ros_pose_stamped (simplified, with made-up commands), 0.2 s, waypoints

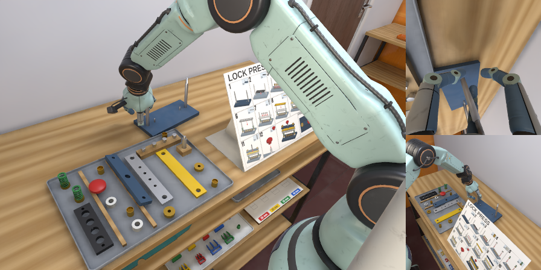R 656 103 68, 39 -16 -91, 84 -35 42, 34, tips 0 -25 146, 21 12 147, -23 13 146. Base. Camera -29 428 612, 57 -52 -64, -61 -79 9
pose: {position: {x: 0.6561, y: 0.1026, z: 0.0678}, orientation: {x: 0.812, y: 0.542, z: 0.120, w: 0.180}}
gripper: {position: 0.0340}
thumb: {thumb_x: 0.0000, thumb_y: -0.0245, thumb_z: 0.1462}
index: {index_x: 0.0207, index_y: 0.0123, index_z: 0.1466}
middle: {middle_x: -0.0228, middle_y: 0.0130, middle_z: 0.1462}
base: {forward: 0.0000, left: 0.0000, turn_left: 0.000}

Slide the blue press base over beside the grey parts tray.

pose: {position: {x: 0.6560, y: 0.1025, z: 0.0673}, orientation: {x: 0.813, y: 0.541, z: 0.119, w: 0.179}}
gripper: {position: 0.0320}
thumb: {thumb_x: 0.0000, thumb_y: -0.0244, thumb_z: 0.1456}
index: {index_x: 0.0215, index_y: 0.0125, index_z: 0.1469}
middle: {middle_x: -0.0210, middle_y: 0.0124, middle_z: 0.1463}
base: {forward: -0.0001, left: 0.0000, turn_left: 0.000}
